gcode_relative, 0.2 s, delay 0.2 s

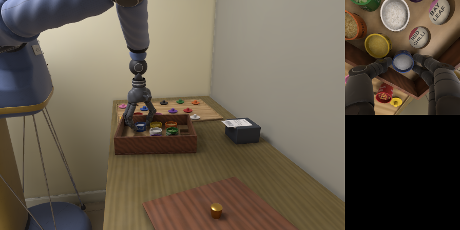R 566 -228 51, 0 0 -100, -95 -32 0, 51, tips 0 -38 176, 15 36 178, -15 36 178. Base. Camera 386 -1275 475, 29 90 -34, 95 -30 1

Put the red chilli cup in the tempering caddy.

G91 G1 X0.2 Y7.6 Z33.1 A0.0 B0.0 C0.0 S71.4
